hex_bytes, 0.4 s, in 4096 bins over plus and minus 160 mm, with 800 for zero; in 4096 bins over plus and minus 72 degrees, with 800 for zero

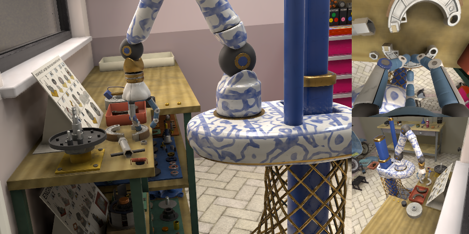R -148 390 1274, 0 100 1, 34 -1 94, 23, tips 0 -8 147, 7 5 147, -36 20 146. Camera 1225, -2 28 96, 100 7 0

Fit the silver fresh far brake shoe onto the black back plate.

8067FE89A800800800D7D800800800800800800800800800
